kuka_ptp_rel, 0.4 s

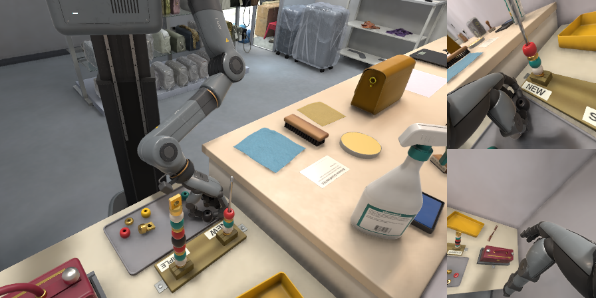R joints 77 64 -36 101 -109 98 -134, 549 -130 551, 0 0 -100, 100 0 0, 96, tips 17 -13 122, 29 106 123, 6 107 125, -18 107 121. L joints 21 25 -57 83 2 -97 144, 509 196 12, 17 -3 -98, -6 -100 2, 11, tips 17 -26 108, 26 -65 109, 6 -44 67, -13 -41 59. Torso joints 791. Base. Camera 977 97 606, -76 22 -61, 24 97 4

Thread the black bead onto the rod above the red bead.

R: PTP_REL {A1 0.02, A2 0.01, A3 0.01, A4 0.07, A5 0.01, A6 0.03, A7 0.05}
L: PTP_REL {A1 -0.23, A2 1.07, A3 1.02, A4 3.19, A5 -0.02, A6 -1.95, A7 -1.36}
L: GRIP(0.0)
L: SET_middle({middle_x 0.0, middle_y -1.0, middle_z -1.5})
